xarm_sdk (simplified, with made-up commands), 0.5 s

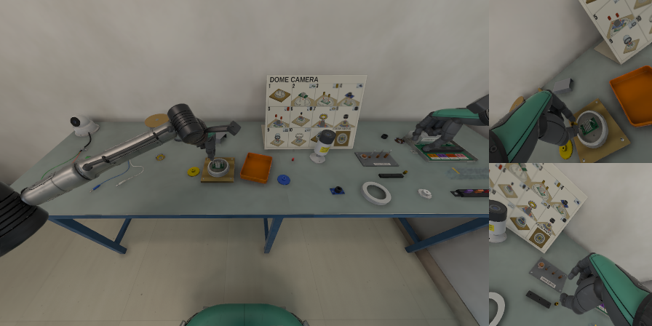R 585 -542 855, 1 0 -100, 100 0 1, 18, tips 15 24 124, 15 70 126, 7 43 74, -10 40 66, -22 39 59. L 603 110 784, 0 0 -100, -100 -1 0, 0, tips 15 -34 124, 16 -55 125, 6 -44 72, -10 -40 64, -22 -39 58. Base. Head 0 32. Camera 203 0 1177, 68 0 -74, 0 -100 0
right.set_servo_cartesian([585.3, -541.8, 855.0, 179.4, -0.1, 90.2])
right.set_gripper_position(156)
right.move_thumb(15.3, 24.0, 124.5)
right.move_index(14.9, 70.0, 125.6)
right.move_middle(6.5, 43.2, 73.9)
right.move_ring(-10.0, 40.1, 65.9)
right.move_little(-21.5, 39.2, 59.4)
left.set_servo_cartesian([603.4, 110.0, 784.1, -179.9, 0.0, -89.6])
left.set_gripper_position(0)
left.move_thumb(14.8, -34.3, 124.4)
left.move_index(16.2, -54.7, 125.4)
left.move_middle(6.2, -43.9, 72.2)
left.move_ring(-9.7, -40.4, 64.0)
left.move_little(-21.5, -39.0, 57.6)
base.move(0.0, 0.0, 0.0)
head.move(0.0, 32.3)

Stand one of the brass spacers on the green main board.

right.set_servo_cartesian([584.8, -557.8, 781.3, 179.5, -0.1, 90.2])
right.set_gripper_position(158)
right.move_thumb(15.5, 24.2, 124.5)
right.move_index(14.8, 69.9, 125.6)
right.move_middle(6.5, 43.2, 74.0)
right.move_ring(-10.0, 40.7, 65.1)
right.move_little(-21.3, 39.2, 59.5)
left.set_servo_cartesian([603.0, 110.0, 783.6, -180.0, 0.0, -89.6])
left.move_thumb(15.1, -36.9, 123.8)
left.move_index(16.1, -51.9, 124.4)
left.move_middle(6.1, -43.9, 72.1)
left.move_ring(-9.8, -40.5, 63.9)
left.move_little(-21.3, -39.0, 57.4)
base.move(-0.1, 0.0, 0.0)
